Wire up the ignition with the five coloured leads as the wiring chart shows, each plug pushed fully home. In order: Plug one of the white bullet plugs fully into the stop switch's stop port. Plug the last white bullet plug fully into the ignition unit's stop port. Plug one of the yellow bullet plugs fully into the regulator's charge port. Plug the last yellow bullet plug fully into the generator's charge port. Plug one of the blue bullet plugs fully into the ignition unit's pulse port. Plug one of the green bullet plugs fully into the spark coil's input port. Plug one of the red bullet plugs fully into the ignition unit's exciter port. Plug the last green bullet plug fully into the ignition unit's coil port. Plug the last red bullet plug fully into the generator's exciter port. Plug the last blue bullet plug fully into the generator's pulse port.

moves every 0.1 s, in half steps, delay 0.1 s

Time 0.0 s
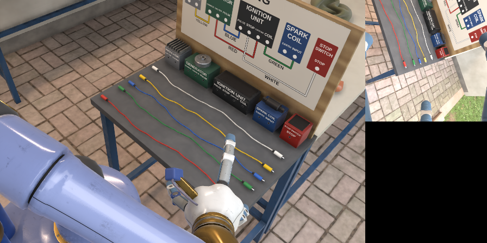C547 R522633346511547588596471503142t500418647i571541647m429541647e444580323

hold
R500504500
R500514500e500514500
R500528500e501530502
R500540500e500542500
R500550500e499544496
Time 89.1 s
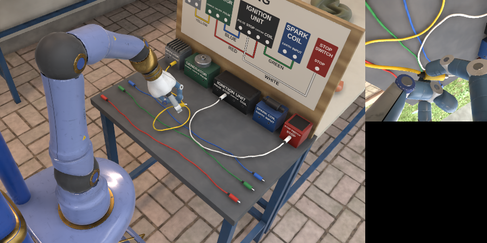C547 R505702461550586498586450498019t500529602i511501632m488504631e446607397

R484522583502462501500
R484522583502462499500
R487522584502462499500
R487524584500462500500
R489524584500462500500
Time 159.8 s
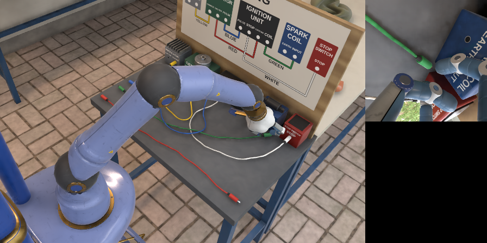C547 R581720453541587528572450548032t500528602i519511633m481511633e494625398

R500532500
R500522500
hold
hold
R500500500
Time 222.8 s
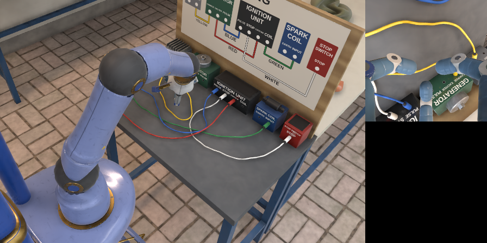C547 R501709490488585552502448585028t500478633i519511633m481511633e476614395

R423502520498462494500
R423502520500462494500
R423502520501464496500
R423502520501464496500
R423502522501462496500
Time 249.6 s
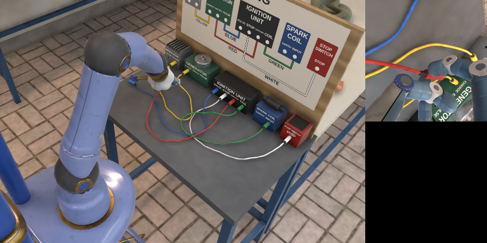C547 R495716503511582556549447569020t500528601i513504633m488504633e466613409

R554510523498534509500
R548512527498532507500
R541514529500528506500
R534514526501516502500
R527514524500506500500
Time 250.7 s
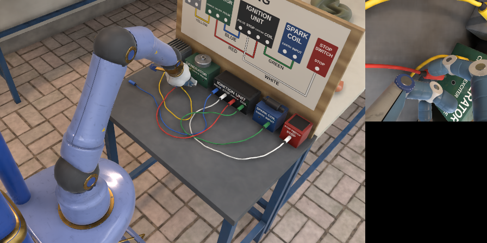C547 R510721512519584551568451554020t500528601i513504633m488504633e468619422

R520498505498504501500
R521498509
R517500510500502500500
R513498509
R508498508
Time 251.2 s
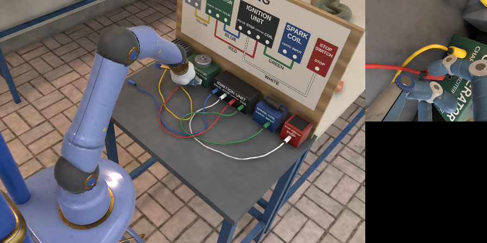C547 R515721514520585549570452553020t500528601i513504633m488504633e469621424

R506498507
R505500505
R503500503
R503498503501500498500
R502496501505502495500
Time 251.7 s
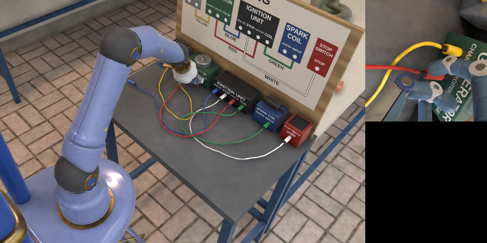C547 R516721515520584550570452553020t500528601i512504633m488504633e470622425

R504494501505502495500
R504494501505502497500
hold
hold
hold
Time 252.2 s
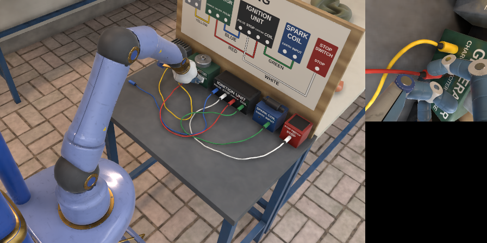C547 R517719516524582552569448550020t500528601i513503633m488503632e469621425

R503500503
R505500505
R506500507
R508500506
hold
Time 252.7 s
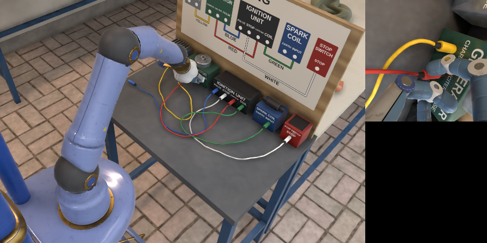C547 R518720517524582552569448550019t500528601i512502632m488502632e470621426

R502500501
R498500499
R497500497
R497500497
hold
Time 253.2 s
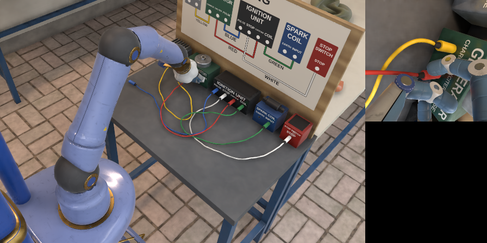C547 R518720516524582553569448550020t500528601i512503633m489504632e470621425

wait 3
Rt500500501i510506503m490506503
Rt500500498i513510507m487510507
Ri512512507m487511507
Ri498501504m501501504
Rt500499500i493497502m507496502
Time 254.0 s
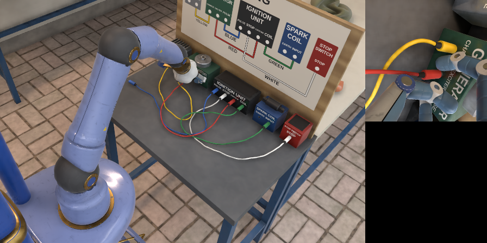C547 R517720516524582552569448550037t500528600i523512639m478512639e470621425

Rt500500501i493496502m507496502
Ri493496502m507496502
Rt500500501i496497502m504498502
Rt500500502i498499503m502499503
Ri501501503m499501503
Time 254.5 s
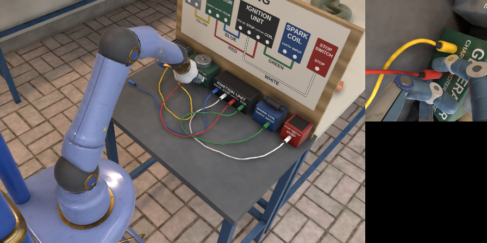C547 R517720516524582552569448550025t500528601i514508643m486508643e470621425

Ri502501503m497501503
Ri502501502m498501502
R499500498
R491498490499498498500
R483494482499496498500
R482488478500496500500
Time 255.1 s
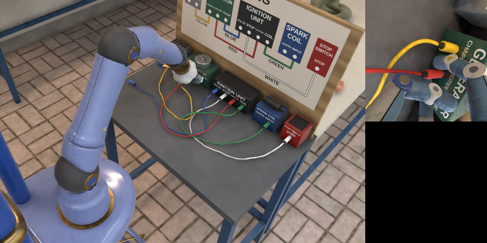C547 R516719514524582553568447551029t500528602i517510646m483510646e469620423

R486488479500496500500
R491492488
hold
R500500500
hold
Ri492496500m508496500
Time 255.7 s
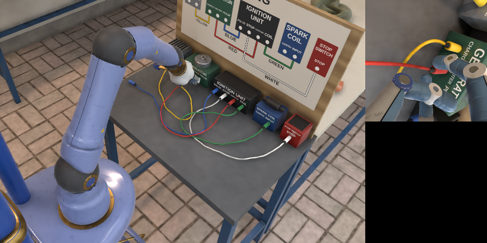C547 R514717511523582553567447552029t500528602i517510646m483510646e468618420

hold
Ri493496500m507496500
hold
hold
Ri497498499m503498499
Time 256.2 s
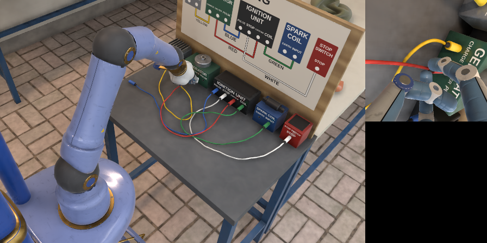C547 R514717511523582553567447552018t500528602i510506647m490506647e468618420

Rt500500499i495497498m504498498
Rt500500498i494497497m505498497
Rm506498497
Ri494497496m506498497
Rt500500501i493498496m507498497
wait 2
R508498506
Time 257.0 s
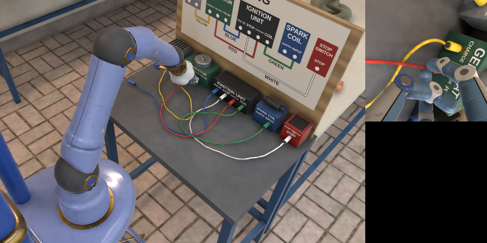C547 R514718512523582553567447552016t500528601i509505647m491505647e468618420

R516498514
R519498518
R519496516502500499500t500500498i499507502m500507501
R516496512t500500499i499514504m500515503
R516496512i502517506m497517505
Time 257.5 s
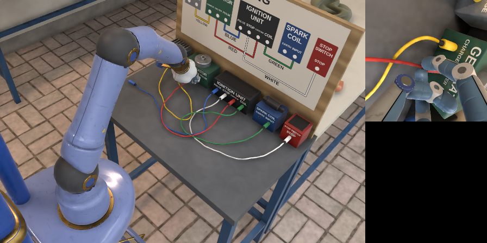C547 R516717514522582553567448553015t500528600i509497645m491498645e470620422

Rt500500501i504518506m496518506
R513500511i505519505m496518505
Rt500500502i506520505m499517503
Ri495494496m504492497
Ri493487495m506484494
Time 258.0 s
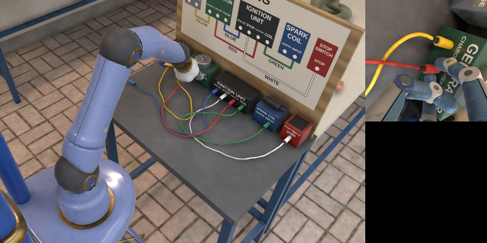C547 R518717516522582553567448552029t500528602i514515651m488515650e471620423

Rt500500498m506482493
Ri494495497m505490496
R495500495i494498497m504498498
R492502492i493497496m504502499
R491502490i493495496m504502499
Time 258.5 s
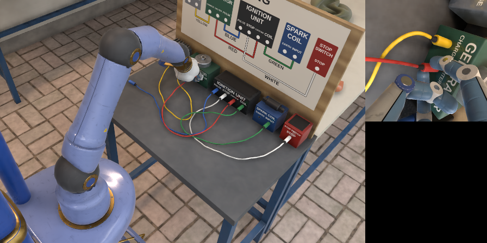C547 R518717515523581554567447552021t500528600i513508648m489503647e470620423

R491502490t500500501
Ri494494496
hold
R498500499
hold
Rt500500501i504503500m494503500
Rt500500499i507505500m493504499
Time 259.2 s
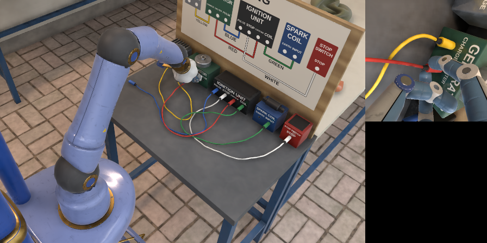C547 R517717514523581554567447552020t500528601i513505647m489506648e470619422

Ri509506500m493504499
Ri504503501m496503500
Ri499500500m500501500
hold
Rt500500501i497499499
Rt500500502i498500499
hold
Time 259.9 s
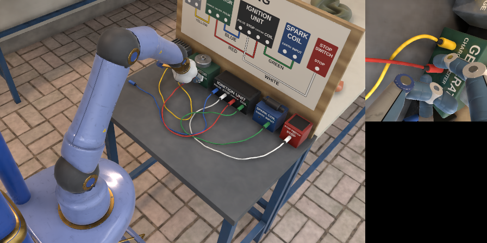C547 R516717514523581553567447552029t500528601i517509647m483510647e470619422

hold
R494480493t500477521i502502486m498501486
R489462488500498500500t500454529
R486456487498488499500t500460522
R485466491498478499500t500474511
R478478493497470497500t500489504
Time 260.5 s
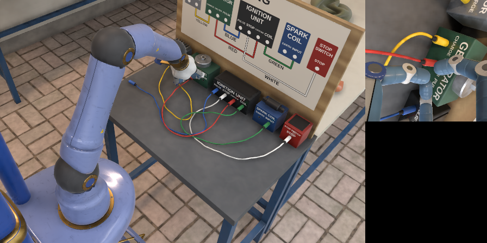C547 R514711512521582554565447555018t500490629i517511633m482510633e467617418

R468488496495466497500t500494503i501500500
R460496498495464497500t500496502
R461502500497464497500t500499500
R461502500497464497500t500500499
R461502500497464497500
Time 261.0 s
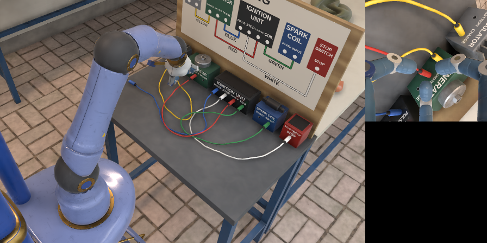C547 R505708511507583556543447573028t500478634i519511633m481511633e471616412

R463502499497464497500
R463502499497464497500
R461502502497464497500
R461502502497464497500
R461502500499464496500
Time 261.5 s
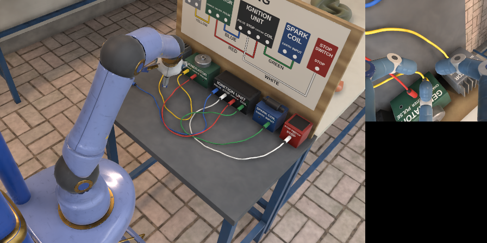C547 R494708511492584554514448584028t500478633i519511633m481511633e474616410

R461502500499464496500
R461502500498464494500
R461502502498464494500
R461500502501464496500
R461500502501466496500
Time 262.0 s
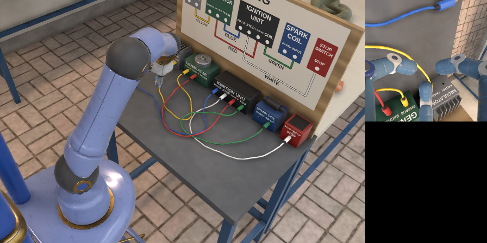C547 R483709511479585548483449584028t500478633i519511633m481511633e477618411

R461502500501464496500
R461504500501464496500
R463504501501464496500
R461506502501464496500
R461510502501464496500
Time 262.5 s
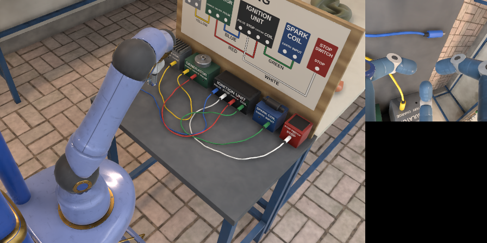C547 R473710510469586540454449573028t500478633i519511633m481511633e480620412

R465514501501466496500
R475522500503466497500
R486526502503470497500
R494518502501484498500
R498506501500494500500
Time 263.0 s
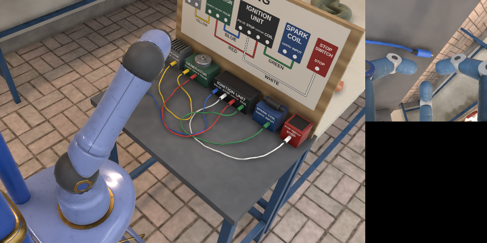C547 R465714510461586531432450554028t500478633i519511633m481511633e485625417

R499500498
hold
hold
hold
Rt500509505
Rt500512502
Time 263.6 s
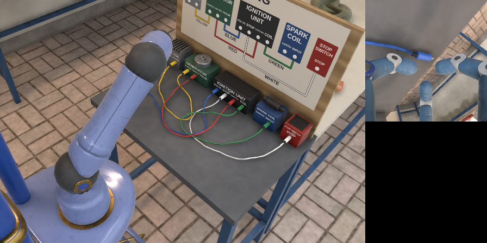C547 R464715510460586530431450552028t500479633i519511633m481511633e486626418

Rt500519493
Rt500520489
Rt500519487
Rt500517486
Rt500516484
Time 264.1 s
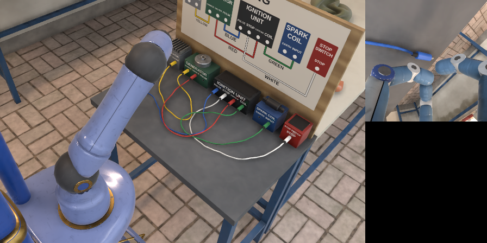C547 R464715510460586530431450552018t500507623i519511633m481511633e486626418

Rt500514484
Rt500513485
hold
Rt500504495
Rt500501499
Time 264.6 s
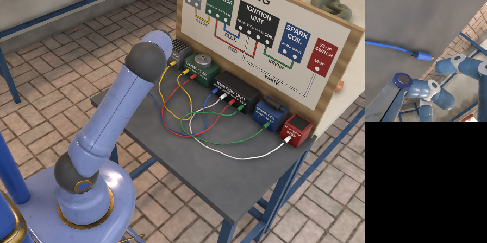C547 R464715510460586530431450552032t500528601i519511633m481511633e486626418

R500502500t500500501
R500516500t500500502
R500530500
R500538500
R500538500499500498500
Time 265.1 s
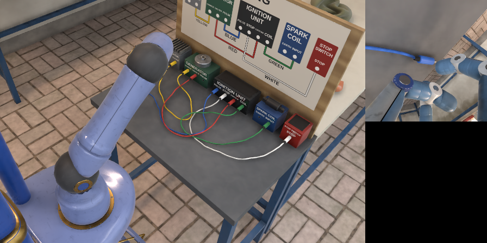C547 R464719510460586530431450552032t500528602i519511633m481511633e487627419

R500532500
R500522500
R500510500
hold
hold
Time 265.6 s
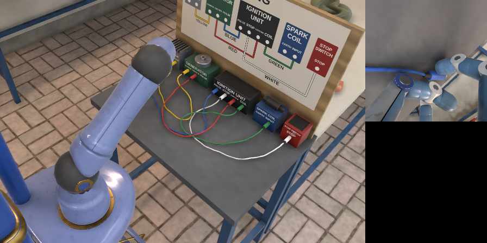C547 R464726510460587530431450552032t500528603i519511633m481511633e489630421

Ri493496502m507496502
hold
Ri490494497m510495497
Ri489493494m511494493
Ri493495495m508495495
Rm507497496
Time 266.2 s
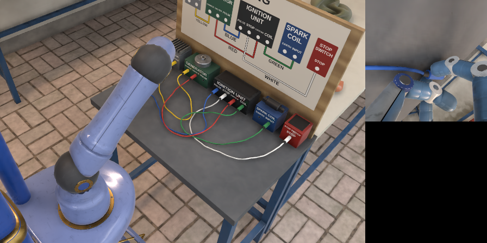C547 R464725510460587530431450552022t500528603i513508634m488506633e488629421

hold
Rm507499497
Ri494496497
hold
Rt500500498
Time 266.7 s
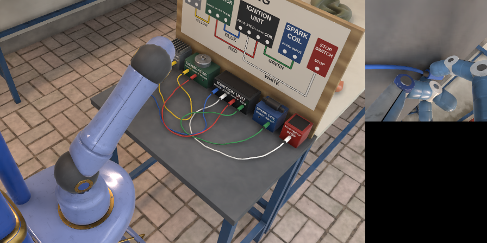C547 R464725511460587530431450552021t500528603i513507633m488506633e488629421

Rt500500497
R501502498
R499490498500504500500
R499476496501508502500
R504464491503520503500t500500501
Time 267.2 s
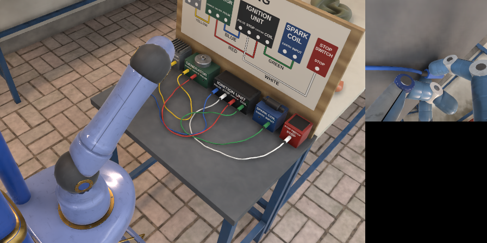C547 R464723510461587531432450554020t500528600i513504634m489505633e487628420

R514462484503532503500t500500502i494499497
R524468479503536503500t500500502i494500497
R531474477503536505500t500500502
R537478476503536505500
R537480474502538506500t500500498m506498497
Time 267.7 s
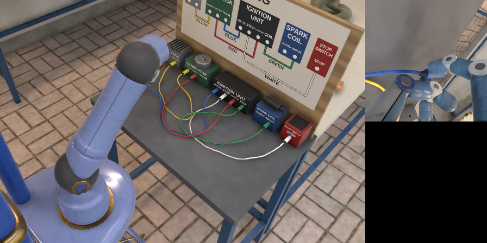C547 R470716506469584544452446569020t500528602i513504634m489505633e482621411

R537482476502538506500
R539484475502536506500
R542488477502536506500
R542490479502538506500
R543492481502538506500
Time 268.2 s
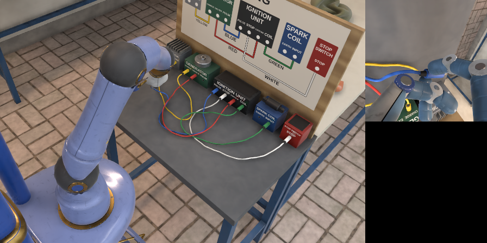C547 R481711500481582554481444580020t500528600i513504634m489505633e475615402

R543496481502538508500
R543498483500536508500
R545500484500536506500
R546502486500538506500
R546506486500538508500
